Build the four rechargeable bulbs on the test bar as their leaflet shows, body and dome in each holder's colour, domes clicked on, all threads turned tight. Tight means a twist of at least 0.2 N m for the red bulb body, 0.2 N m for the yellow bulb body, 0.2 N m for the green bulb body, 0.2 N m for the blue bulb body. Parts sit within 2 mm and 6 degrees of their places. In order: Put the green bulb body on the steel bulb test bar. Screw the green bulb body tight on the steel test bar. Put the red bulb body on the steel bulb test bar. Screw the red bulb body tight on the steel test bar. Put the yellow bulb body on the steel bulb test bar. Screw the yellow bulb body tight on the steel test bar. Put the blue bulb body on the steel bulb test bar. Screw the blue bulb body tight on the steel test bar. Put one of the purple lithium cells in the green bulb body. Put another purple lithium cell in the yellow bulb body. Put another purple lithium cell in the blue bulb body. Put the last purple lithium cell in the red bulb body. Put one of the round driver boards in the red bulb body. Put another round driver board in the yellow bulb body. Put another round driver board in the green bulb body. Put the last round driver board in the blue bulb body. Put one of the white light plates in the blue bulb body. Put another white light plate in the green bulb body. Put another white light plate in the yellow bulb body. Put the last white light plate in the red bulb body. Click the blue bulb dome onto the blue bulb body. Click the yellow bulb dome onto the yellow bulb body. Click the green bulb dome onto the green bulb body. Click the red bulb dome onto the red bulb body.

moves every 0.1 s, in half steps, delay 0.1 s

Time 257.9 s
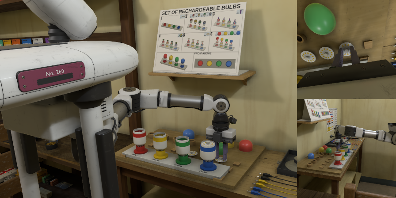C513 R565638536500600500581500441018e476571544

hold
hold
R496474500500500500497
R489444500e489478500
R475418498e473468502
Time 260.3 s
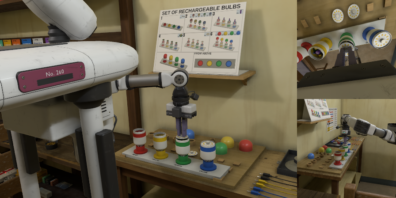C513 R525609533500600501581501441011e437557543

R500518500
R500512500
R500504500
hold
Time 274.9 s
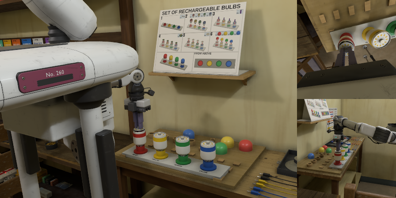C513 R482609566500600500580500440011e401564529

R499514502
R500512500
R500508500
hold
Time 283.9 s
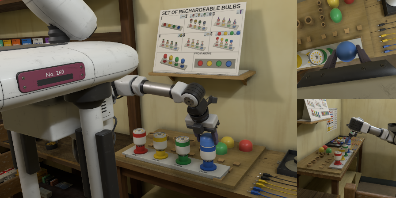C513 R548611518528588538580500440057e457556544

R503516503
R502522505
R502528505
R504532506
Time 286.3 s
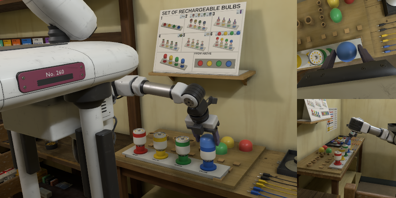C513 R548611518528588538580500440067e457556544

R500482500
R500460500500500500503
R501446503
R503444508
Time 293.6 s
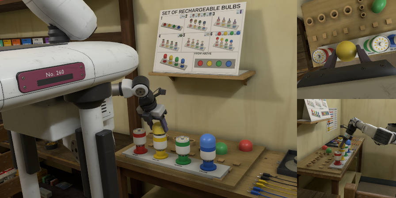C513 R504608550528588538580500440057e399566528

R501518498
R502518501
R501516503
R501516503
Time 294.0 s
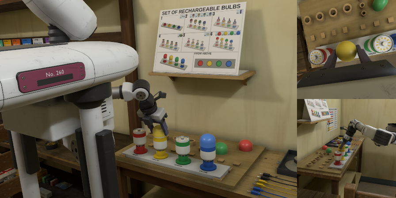C513 R504611550528588538580500440057e399567529

R501516503
R503522503
R503528503
R504532506
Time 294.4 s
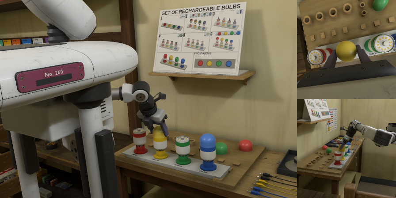C513 R504612550528588539580501440058e399568529

R504532506497500501500
hold
hold
R503520503
R501512503
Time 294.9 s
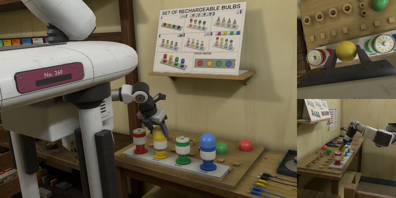C513 R504612550529587539580500440057e398568529

R500504500
R500498500
R500496500
hold
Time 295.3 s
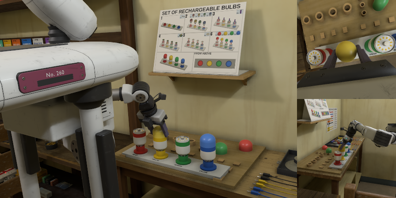C513 R504612550528588538580500440058e398568529

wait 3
R500496500500500500510
hold
hold
R499498497
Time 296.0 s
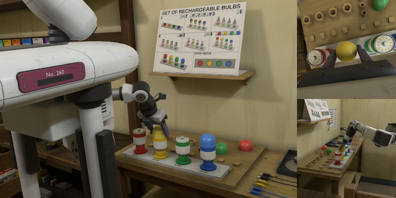C513 R504612550528588538580500440067e398568529

hold
hold
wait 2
R500480500
R500460500500500500503
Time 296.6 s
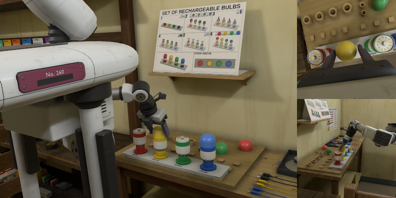C513 R504612550528588538580500440067e398568529

R500444500
R500434500
R503418497500496500500
R511408489503494499500
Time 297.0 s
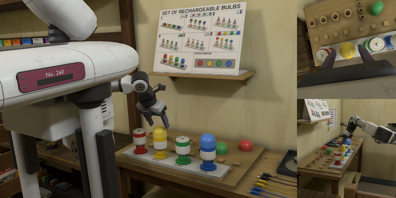C513 R504601550528588538580500440070e399562528

R525418476504494500500
R540442462
R561480458502494501500e569454522
R576512458502492501500e592486545
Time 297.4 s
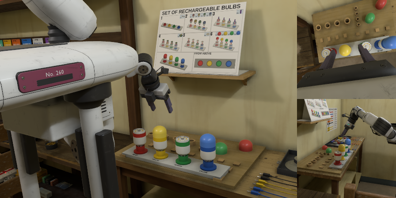C513 R509584545527587541582501443070e406551528

R586540467502492501500e603502550
R587556480502492501500e604506542
R585562494503492499500e604530542
R584564503501492498500e599542537
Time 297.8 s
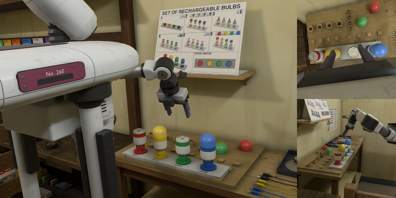C513 R528592539523587544586503449070e432551540

R581568513498490499500e593534526
R579566523500490500500
R577564533500492500500
R577564539498492499500
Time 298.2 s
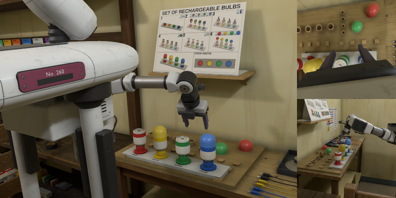C513 R544604541521587545589502455070e447556544

R576562547497492497500
R573558553499492497500
R568552555498494499500
R561548552498496499500
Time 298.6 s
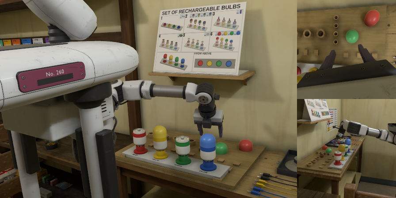C513 R562619552518588545592501461070e466565545

R545538543498496499500
R528528531
R513514516
hold
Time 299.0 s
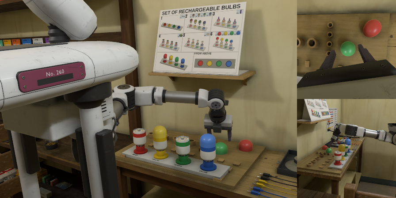C513 R570626559517588544593501463070e472569545

hold
hold
hold
R500494500500510500500
R502492501498520499500
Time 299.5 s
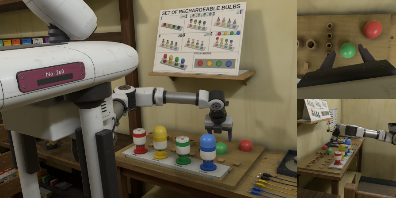C513 R570626560517588544593500463070e472569545

R499494502498524499500
R499500502500524500500
R500506500500522500500
R501510498501520498500
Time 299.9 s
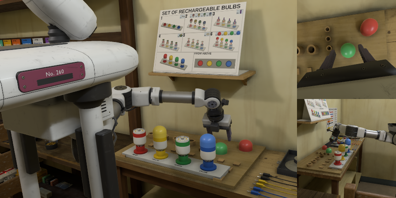C513 R571625560524588540586500448070e468569546

R501508498501514498500
R500502500
hold
hold
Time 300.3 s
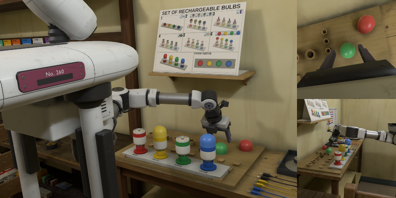C513 R571627560529588538580500440070e465571546

hold
R500516500
R499534502499500502500
R499546502
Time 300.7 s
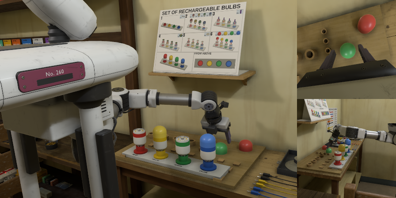C513 R571629560529588538580500440070e465571546

R500546500
R500540500
R500528500
R500516500
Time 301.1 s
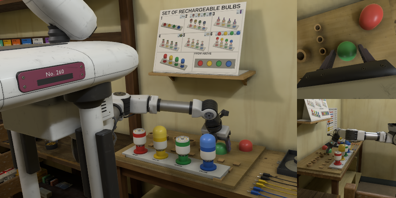C513 R571638560528588537580500440070e466577547

hold
hold
R500498500500500500480
hold
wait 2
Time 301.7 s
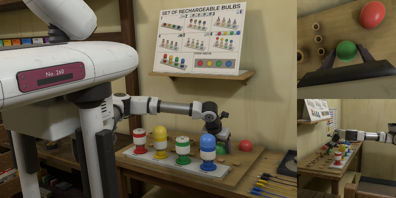C513 R571639560528588537580500440070e466577547

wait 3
R500500500500500500492
hold
hold
R496474498
R491446496
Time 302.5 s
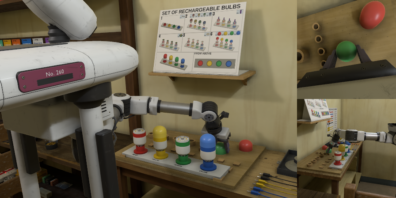C513 R571639560528588537580500440057e466577547

R474422485
R457414473
R441416464
R428426459
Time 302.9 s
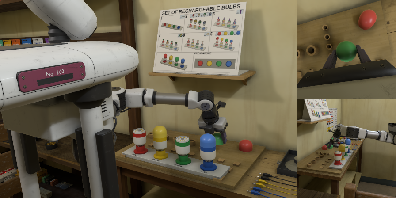C513 R565624557528588538580500440057e460569546

R419438455
R414446451
R411454447
R410462447
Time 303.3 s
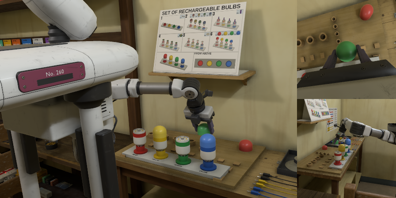C513 R547609546529588538580500440057e441559544

R413474450
R419488455497498501500
R440506466
R464520478
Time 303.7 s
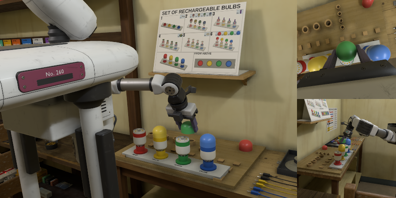C513 R531604537528588538580500440057e429557541

R485516489
R495506496
hold
hold
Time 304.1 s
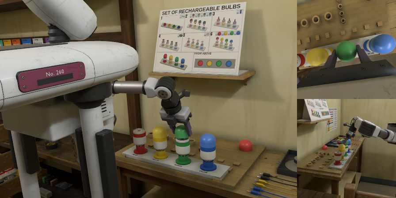C513 R526607534528588538580500441057e425558540

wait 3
R500508500
R502516501
R502520501
R500518500
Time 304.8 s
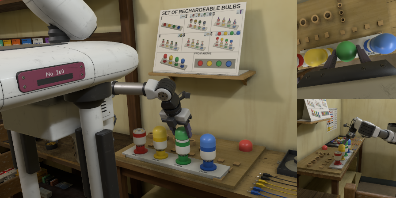C513 R526610534528588538580500441057e425559540

R500516500
R501516503
R503514503
R503520503
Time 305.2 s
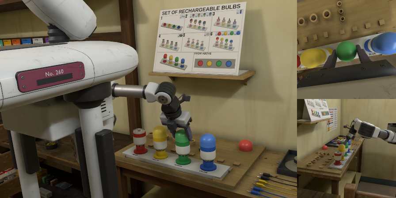C513 R526611534528588538580500441057e425560541

R503526503
R504532506
R504532506
hold
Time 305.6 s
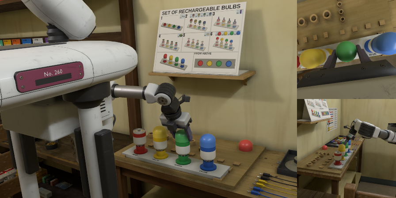C513 R526612534529588539580500441058e425560541

hold
R503520503
R501512503
R502504501
R500498500
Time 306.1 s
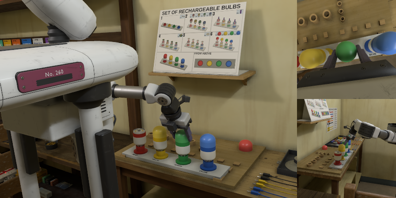C513 R526612534528588538580500441058e425560541

hold
hold
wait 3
R500496500500500500510
hold
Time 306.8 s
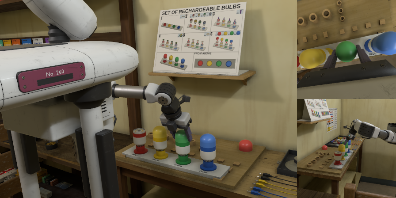C513 R526612534528588538580500441057e425560541

hold
hold
hold
hold
R501482498
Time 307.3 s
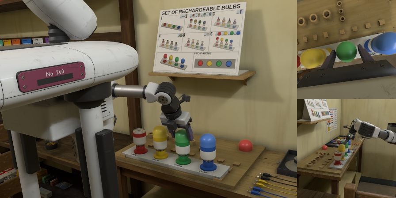C513 R526612534528588538580500441067e425560541

R501460498500500500503
R500444500
R500434500500502500500
R506420500502502501500
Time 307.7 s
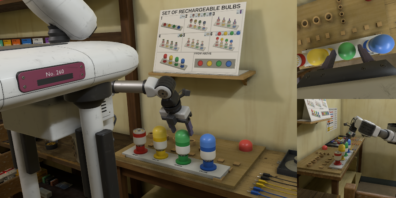C513 R526603534528588538580500440067e425555539

R519416501503502499500
R540436502503502499500
R561468504503502499500
R580506510504500500500e588512522
